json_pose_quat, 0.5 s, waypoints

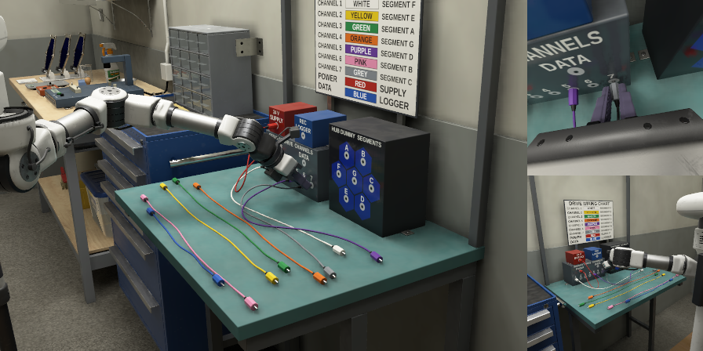R 906 236 52, 67 23 -70, 33 -95 0, 14. Base. Camera 569 -1188 563, 15 94 -32, 98 -17 -4
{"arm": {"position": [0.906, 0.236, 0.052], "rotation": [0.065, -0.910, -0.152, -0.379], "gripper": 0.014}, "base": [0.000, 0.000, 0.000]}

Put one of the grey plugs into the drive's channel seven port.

{"arm": {"position": [0.915, 0.240, 0.052], "rotation": [0.065, -0.909, -0.152, -0.382], "gripper": 0.000}}
